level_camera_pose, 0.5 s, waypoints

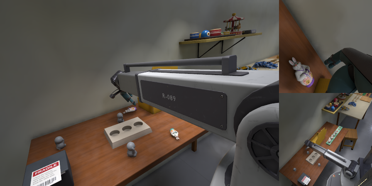R -91 344 844, 46 87 18, -43 5 90, 82, tips 15 -1 122, 24 96 121, 6 96 123, -8 31 78, -18 32 70. Base. Camera 415, -3 33 94, 99 10 0
R477586461546587518457505590082t500500500i500500500m500500500r500500500l500500500 B500500500

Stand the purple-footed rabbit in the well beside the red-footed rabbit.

R477588460548586519455505589083r500499499l500500501
